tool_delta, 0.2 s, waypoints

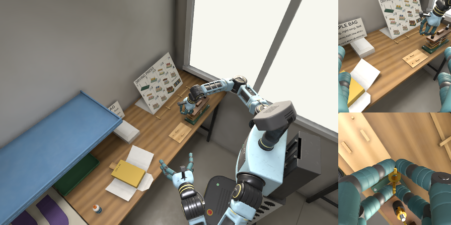R 86 1068 857, -29 95 12, -33 -22 92, 0, tips 19 -6 130, 19 8 130, -19 6 130, -19 -8 130. L 22 828 381, -23 32 92, 97 1 23, 112, tips 19 66 131, 19 -66 131, -19 -66 131, -19 66 131. Base. Camera 1231, -1 78 62, 100 1 0

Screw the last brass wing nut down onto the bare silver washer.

R465526472494500537500t500512494i500481490m500482490r500517491 L500500500500500500500 B500500500
